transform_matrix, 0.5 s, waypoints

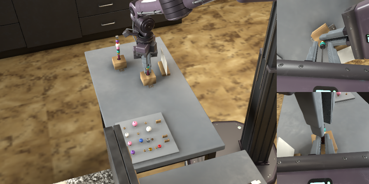R 457 -31 58, -9 86 -50, 99 10 0, 9. L 459 -24 107, 0 0 -100, -41 -91 0, 23. Base. Camera 450 1227 1067, 3 -74 -67, -100 0 -5
right matrix: -0.053 0.995 -0.088 0.457 0.493 0.103 0.864 -0.031 0.868 0.002 -0.496 0.058; gripper: 0.009
left matrix: 0.913 -0.408 -0.002 0.459 -0.408 -0.913 -0.001 -0.024 -0.001 0.002 -1.000 0.107; gripper: 0.023
base: 0.000 0.000 0.000

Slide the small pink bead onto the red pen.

right matrix: -0.053 0.995 -0.086 0.457 0.498 0.101 0.861 -0.032 0.865 0.003 -0.501 0.058; gripper: 0.000
left matrix: 0.913 -0.408 0.002 0.441 -0.408 -0.913 -0.002 0.018 0.002 0.001 -1.000 0.120; gripper: 0.026
